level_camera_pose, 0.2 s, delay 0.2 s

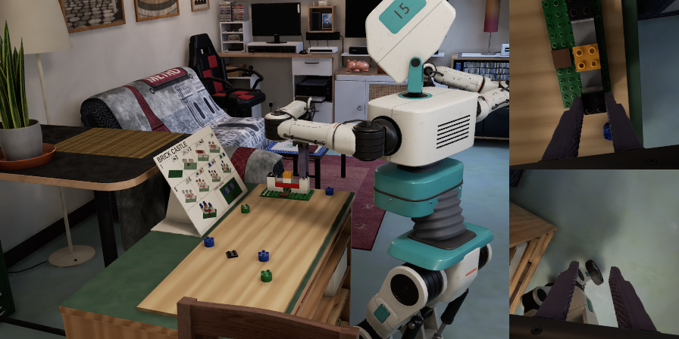R 620 609 2039, 0 100 0, 100 0 1, 44. L 155 701 1952, 0 100 0, 33 0 94, 31. Base. Camera 803, -1 33 94, 100 4 0
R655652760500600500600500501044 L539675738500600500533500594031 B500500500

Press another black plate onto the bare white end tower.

L539676738500600500534500594021
